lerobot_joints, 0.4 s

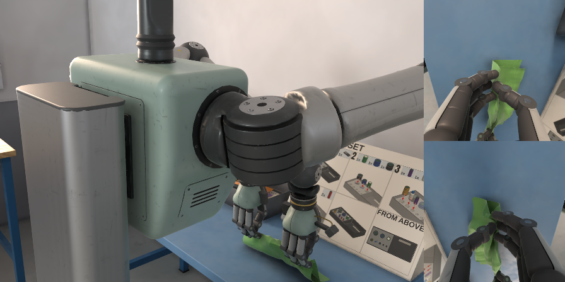R joints 103 22 -124 125 -61 -12 10, 407 -102 65, 12 -1 -99, -99 4 -12, 0, tips 0 -6 143, 23 5 144, 0 12 147, -23 4 144. L joints 98 19 -116 121 -66 -12 6, 414 66 66, 12 -1 -99, 99 -4 13, 0, tips 0 5 143, 23 -2 145, 0 -11 148, -23 -2 144. Torso joints 795. Base. Camera -395 -619 647, 66 69 -30, 73 -68 2
{"right_j1.pos": 103.2, "right_j2.pos": 21.7, "right_j3.pos": -123.5, "right_j4.pos": 124.7, "right_j5.pos": -60.8, "right_j6.pos": -12.2, "right_j7.pos": 10.2, "right_grip.pos": 0, "right_thumb_x.pos": 0.0, "right_thumb_y.pos": -5.6, "right_thumb_z.pos": 142.6, "right_index_x.pos": 23.0, "right_index_y.pos": 5.1, "right_index_z.pos": 144.3, "right_middle_x.pos": 0.0, "right_middle_y.pos": 11.7, "right_middle_z.pos": 146.8, "right_ring_x.pos": -23.0, "right_ring_y.pos": 4.3, "right_ring_z.pos": 144.4, "left_j1.pos": 98.2, "left_j2.pos": 19.0, "left_j3.pos": -116.4, "left_j4.pos": 120.7, "left_j5.pos": -66.1, "left_j6.pos": -12.5, "left_j7.pos": 6.5, "left_grip.pos": 0, "left_thumb_x.pos": 0.0, "left_thumb_y.pos": 5.2, "left_thumb_z.pos": 143.2, "left_index_x.pos": 23.0, "left_index_y.pos": -1.7, "left_index_z.pos": 144.5, "left_middle_x.pos": 0.0, "left_middle_y.pos": -11.0, "left_middle_z.pos": 147.7, "left_ring_x.pos": -23.0, "left_ring_y.pos": -2.1, "left_ring_z.pos": 144.4, "t1.pos": 795.4, "forward.pos": 0.0, "left.pos": 0.0, "turn_left.pos": 0.0}

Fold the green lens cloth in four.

{"right_j1.pos": 100.3, "right_j2.pos": 19.6, "right_j3.pos": -125.1, "right_j4.pos": 128.1, "right_j5.pos": -61.2, "right_j6.pos": -20.2, "right_j7.pos": 15.3, "right_grip.pos": 0, "right_thumb_x.pos": 0.0, "right_thumb_y.pos": -0.1, "right_thumb_z.pos": 140.2, "right_index_x.pos": 23.0, "right_index_y.pos": 4.1, "right_index_z.pos": 143.9, "right_middle_x.pos": 0.0, "right_middle_y.pos": 4.5, "right_middle_z.pos": 144.2, "right_ring_x.pos": -23.0, "right_ring_y.pos": 4.5, "right_ring_z.pos": 144.2, "left_j1.pos": 95.6, "left_j2.pos": 17.4, "left_j3.pos": -118.5, "left_j4.pos": 124.4, "left_j5.pos": -66.3, "left_j6.pos": -20.3, "left_j7.pos": 11.4, "left_grip.pos": 0, "left_thumb_x.pos": 0.0, "left_thumb_y.pos": -2.7, "left_thumb_z.pos": 139.2, "left_index_x.pos": 23.0, "left_index_y.pos": -1.6, "left_index_z.pos": 144.5, "left_middle_x.pos": 0.0, "left_middle_y.pos": -1.2, "left_middle_z.pos": 144.3, "left_ring_x.pos": -23.0, "left_ring_y.pos": -1.2, "left_ring_z.pos": 143.6, "t1.pos": 795.4, "forward.pos": 0.0, "left.pos": 0.0, "turn_left.pos": 0.0}
